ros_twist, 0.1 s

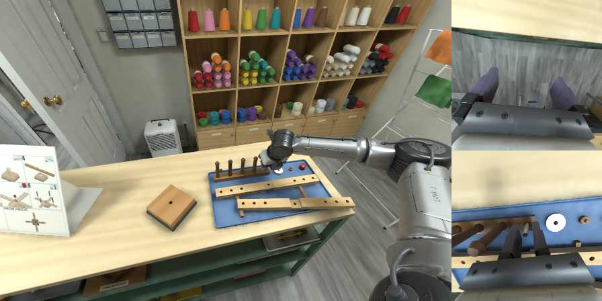R 436 -556 922, 28 -17 -95, -54 -84 0, 23. L 596 270 1106, 21 -19 -96, -64 -77 1, 94. Base. Camera 217 -61 1470, 50 -54 -67, -73 -68 0

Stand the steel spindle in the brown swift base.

right_twist: {linear: {x: 0.000, y: 0.000, z: 0.000}, angular: {x: 0.00, y: 0.00, z: 0.00}}
right_gripper: {position: 0.000}
left_twist: {linear: {x: 0.000, y: 0.000, z: 0.000}, angular: {x: 0.00, y: 0.00, z: 0.00}}
left_gripper: {position: 0.094}
cmd_vel: {linear: {x: 0.000, y: 0.000}, angular: {z: 0.00}}
